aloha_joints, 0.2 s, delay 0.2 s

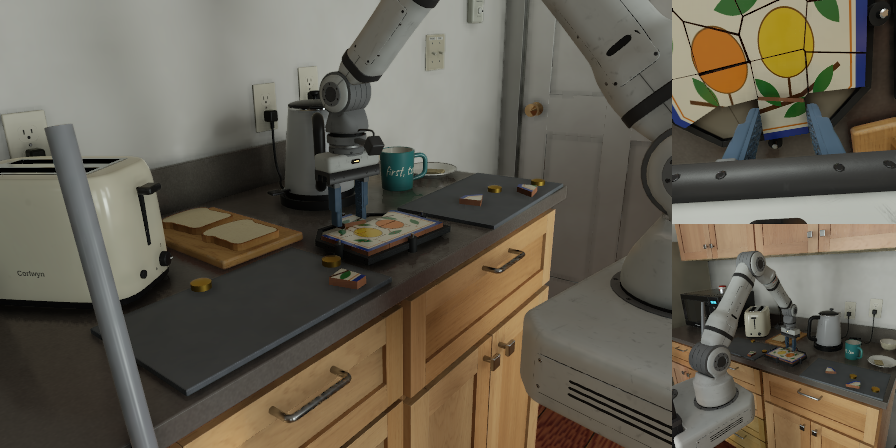R joints -10 34 103 0 43 14, 588 97 37, 1 0 -100, 6 100 0, 44. Torso joints 538. Base. Camera -167 722 351, 75 -59 -32, -63 -78 -4
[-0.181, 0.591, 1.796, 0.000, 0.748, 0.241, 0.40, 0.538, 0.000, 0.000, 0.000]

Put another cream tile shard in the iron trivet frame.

[-0.181, 0.602, 1.798, 0.000, 0.735, 0.241, 0.35, 0.538, 0.000, 0.000, 0.000]
